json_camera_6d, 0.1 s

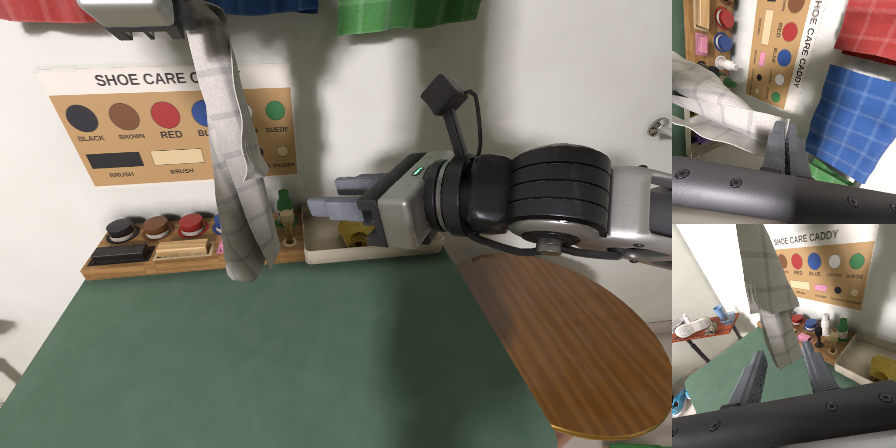R -3 -32 367, -78 -5 63, 56 -50 66, 42. L -146 -199 303, -11 -12 99, -6 -99 -13, 2. Base. Head -10 37. Camera 1265, 0 -80 -60
{"right": {"position": [-0.003, -0.032, 0.367], "rotation": [-0.279, -0.862, -0.422, 0.563, -0.503, 0.656], "gripper": 0.042}, "left": {"position": [-0.146, -0.199, 0.303], "rotation": [-0.992, 0.077, -0.097, -0.064, -0.989, -0.130], "gripper": 0.002}, "base": [0.000, 0.000, 0.000], "head": [-0.174, 0.646]}

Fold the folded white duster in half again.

{"right": {"position": [-0.022, -0.041, 0.361], "rotation": [-0.267, -0.882, -0.389, 0.646, -0.463, 0.606], "gripper": 0.042}, "left": {"position": [-0.151, -0.207, 0.308], "rotation": [-0.992, 0.076, -0.096, -0.063, -0.989, -0.132], "gripper": 0.003}, "base": [0.000, 0.000, 0.000], "head": [-0.174, 0.646]}
